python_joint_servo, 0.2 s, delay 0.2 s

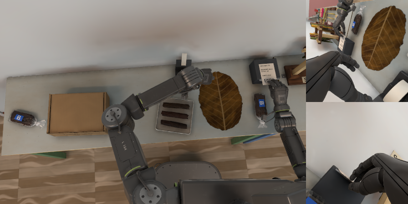R joints -4 32 -12 77 29 23 4, 545 -345 75, 82 6 -57, 57 4 82, 3, tips 13 31 105, 20 46 105, 6 46 107, -8 34 55, -18 33 50. L joints 59 26 -73 96 -125 60 139, 542 4 182, 49 15 -86, 7 98 21, 63, tips 13 -1 105, 20 -77 106, 6 -77 106, -8 -33 55, -18 -32 50. Torso joints 767. Base. Camera 149 195 1231, 26 1 -96, -1 -100 -1
right.servo_j([-0.063, 0.562, -0.203, 1.341, 0.508, 0.401, 0.062])
right.gripper.move(0.003)
right.move_thumb(0.013, 0.031, 0.105)
right.move_index(0.020, 0.046, 0.105)
right.move_middle(0.006, 0.046, 0.107)
right.move_ring(-0.008, 0.034, 0.055)
right.move_little(-0.018, 0.033, 0.050)
left.servo_j([1.031, 0.460, -1.266, 1.675, -2.173, 1.046, 2.435])
left.gripper.move(0.063)
left.move_thumb(0.013, -0.001, 0.105)
left.move_index(0.020, -0.077, 0.106)
left.move_middle(0.006, -0.077, 0.106)
left.move_ring(-0.008, -0.033, 0.055)
left.move_little(-0.018, -0.032, 0.050)
torso.move(0.767)
base.move(0.000, 0.000, 0.000)

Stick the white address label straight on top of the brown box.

right.servo_j([-0.058, 0.563, -0.207, 1.335, 0.507, 0.402, 0.065])
right.gripper.move(0.000)
right.move_thumb(0.017, 0.060, 0.090)
right.move_index(0.017, 0.034, 0.099)
right.move_middle(0.004, 0.031, 0.097)
right.move_ring(-0.008, 0.034, 0.052)
right.move_little(-0.017, 0.033, 0.048)
left.servo_j([1.032, 0.458, -1.266, 1.671, -2.172, 1.046, 2.433])
left.move_thumb(0.012, -0.002, 0.105)
